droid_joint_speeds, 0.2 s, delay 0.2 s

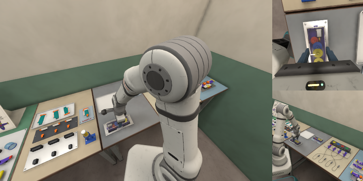R joints -49 16 132 19 30 -88, 285 315 838, -9 15 -99, 85 52 0, 56. Torso joints 408. Base. Camera 5 159 1442, 71 8 -70, 11 -99 0

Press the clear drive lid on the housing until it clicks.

[0.00, -0.01, 0.00, -0.01, 0.01, 0.01, 0.38, 0.001, 0.000, 0.000, 0.00]
